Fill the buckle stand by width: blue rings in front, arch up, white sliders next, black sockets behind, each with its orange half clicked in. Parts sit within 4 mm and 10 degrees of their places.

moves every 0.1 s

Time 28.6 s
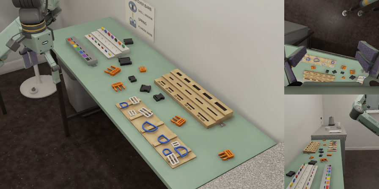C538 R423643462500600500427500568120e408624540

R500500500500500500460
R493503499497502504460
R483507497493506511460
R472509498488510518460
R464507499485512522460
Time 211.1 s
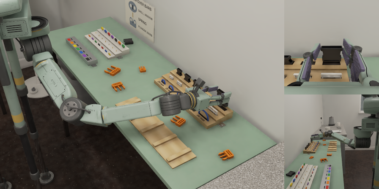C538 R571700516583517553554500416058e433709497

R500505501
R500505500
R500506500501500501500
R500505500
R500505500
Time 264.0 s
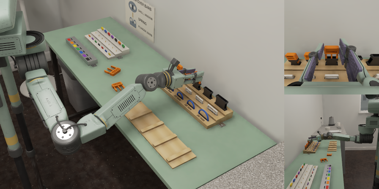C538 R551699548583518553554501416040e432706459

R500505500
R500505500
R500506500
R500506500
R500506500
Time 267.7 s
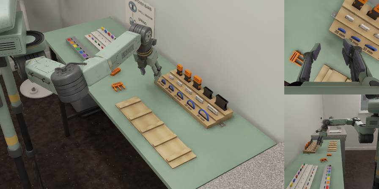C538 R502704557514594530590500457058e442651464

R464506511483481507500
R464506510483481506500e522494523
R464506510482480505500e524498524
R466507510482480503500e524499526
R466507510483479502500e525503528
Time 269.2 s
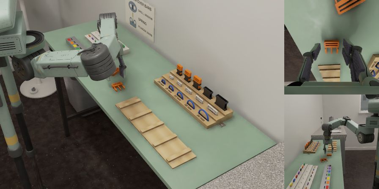C538 R465714567508598484589500546058e461648487

hold
hold
R500508500
R500516500500499501500
R499518501
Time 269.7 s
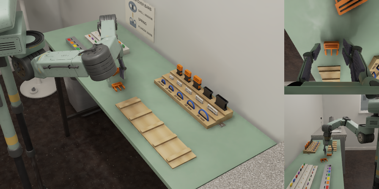C538 R466717567508598484588500547058e461649487

R499514501
R499509500
R500505500
hold
R500501500
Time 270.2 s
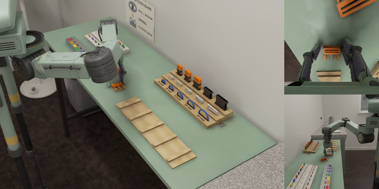C538 R465721568508598484588501547058e462651487

R500500500501500499480
hold
R500500500500500500500
hold
hold
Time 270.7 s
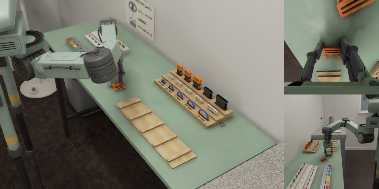C538 R465721568508598485588500547046e462651487

hold
R500500500500500500491
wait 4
R500493500501501501500
R501487499503503502500
R506484498507508503500
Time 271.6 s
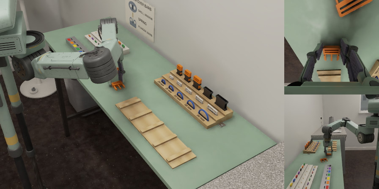C538 R465719568507599486589500546046e461650486

R511485496511512505500
R519486493515515506500
R527485491518517505500
R535485488519518504500
R540484486519518504500
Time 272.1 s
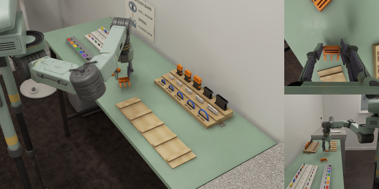C538 R476711564498599512598500521046e452659470

R544485484519518503500
R547486484519519501500
R549486483519519499500
R551486482519519498500
R552486481518518497500
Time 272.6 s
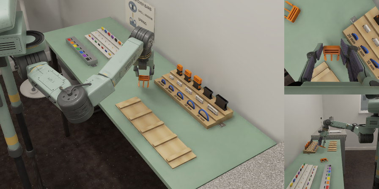C538 R498704556503591541600501492046e443672460

R553487481518518496500
R552487482518518494500
R552488482518518493500
R552488481517519492500
R552488481517519491500
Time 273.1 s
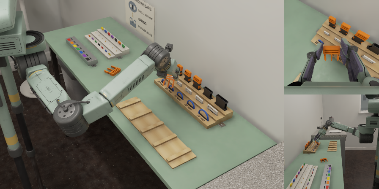C538 R525697547526572564592501461046e439684458

R549489482516518489500
R548491483516518488500
R545492484516519488500
R540493486514519487500
R535495487513518487500
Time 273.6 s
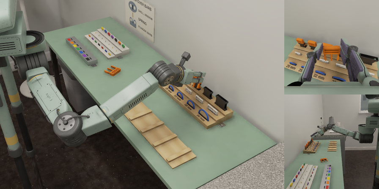C538 R551692537562543566573500432046e437696459

R527497491511516487500
R519500494509513489500
R512501497507511490500
R506502499505509492500
R502502501503506494500
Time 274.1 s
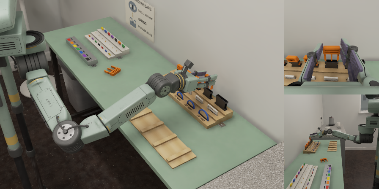C538 R561692533581521555556500417046e434707460

R501501501502503497500
hold
hold
hold
R499501500
R499503500
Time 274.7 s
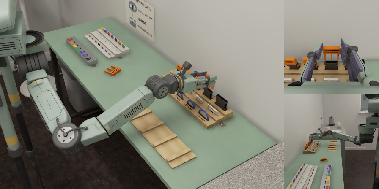C538 R561693533583517553554500416046e433710461

R500505500500501499500
R500505500
R500505500500500500500
R500503500
R500503500
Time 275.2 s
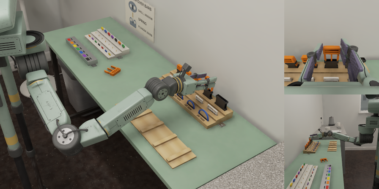C538 R561695533583517553553500415046e433711462

R500503500
R500504500
R500504500
R500505500
R500505500
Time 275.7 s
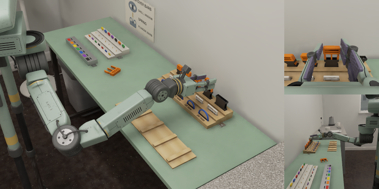C538 R561697533583517553553500415046e432712462

R500506500
R500506500
R500506500
R500505500
R500505500
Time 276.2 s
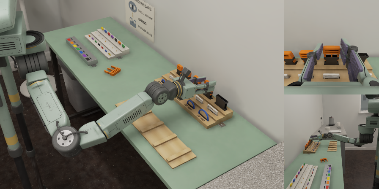C538 R561700533583517553553500415046e432714462

R500505500
R500506500
R500506500
R500505500
R500505500
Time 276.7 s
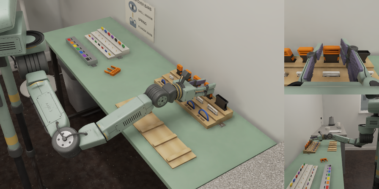C538 R561703533583517553553500415046e431715463

R500504500
hold
hold
hold
R500502500
R500501500500500501510
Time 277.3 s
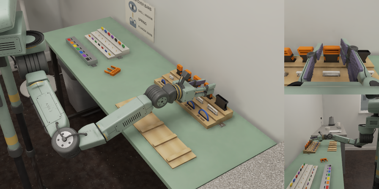C538 R561703533583516553553500415046e431716463

hold
hold
hold
hold
hold
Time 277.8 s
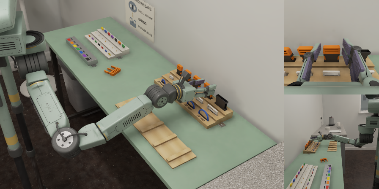C538 R561703533583517553553500415056e431716463

hold
hold
hold
R494495496499500500500
R488491493498500502500
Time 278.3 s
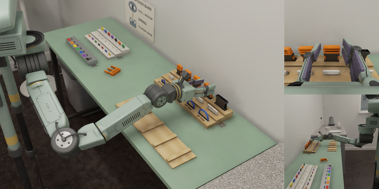C538 R559702532583518552553500415056e430716462

R484490495495500507500
R483494502492500514514
R477497511489500519500
R470499517487500522500
R465500520487504522500
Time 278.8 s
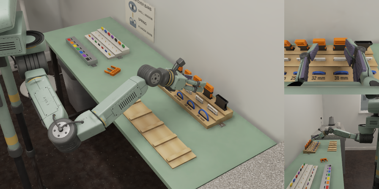C538 R547700536574548546553500415070e432701457

R463501522488509522500
R461503524489512521500
R460504526490513521500
R458505527491514522500
R457506528492514522500
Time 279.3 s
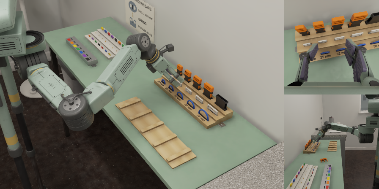C538 R527701548558579520532500405070e443679461

R455506530493515522500
R455506531495515522500
R454506532496516523500
R454507532498516523500
R455508532499516522500e524485534
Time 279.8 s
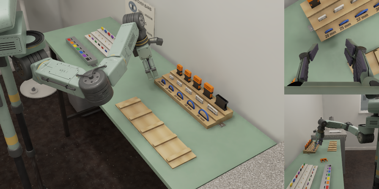C538 R504705563528596502505500400070e458666476

R454508533500517522500e518478530
R455507532501517521500e514482526
R456507531503517520500
R456509531504518520500
R459509530505519518500
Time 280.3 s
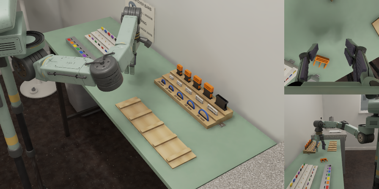C538 R481708578494600501475500403070e466660489

R461510529505520514500
R466510525504519508500
R473509520502517504500
R481508514501515502500
R489507508501512501500
